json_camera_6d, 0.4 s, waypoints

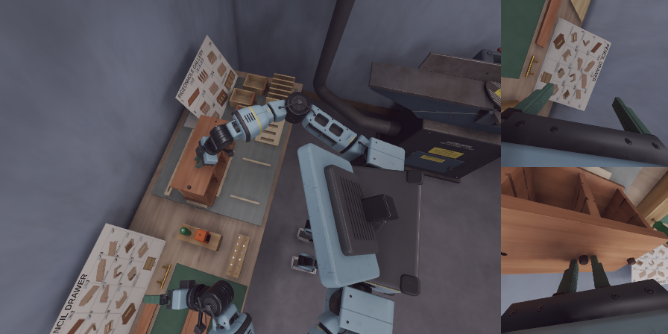R -226 -20 1035, -57 44 69, 23 90 -37, 24. L -271 404 752, -87 22 44, -49 -31 -82, 110. Base. Camera 1182, -3 -38 -92
{"right": {"position": [-0.226, -0.020, 1.035], "rotation": [0.787, 0.051, 0.615, 0.234, 0.898, -0.374], "gripper": 0.024}, "left": {"position": [-0.271, 0.404, 0.752], "rotation": [0.039, 0.926, -0.376, -0.487, -0.311, -0.816], "gripper": 0.110}, "base": [0.000, 0.000, 0.000]}

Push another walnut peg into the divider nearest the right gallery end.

{"right": {"position": [-0.210, -0.052, 1.016], "rotation": [0.786, 0.052, 0.616, 0.234, 0.898, -0.374], "gripper": 0.024}, "left": {"position": [-0.271, 0.404, 0.751], "rotation": [0.039, 0.926, -0.376, -0.487, -0.311, -0.816], "gripper": 0.110}, "base": [0.000, 0.000, 0.000]}
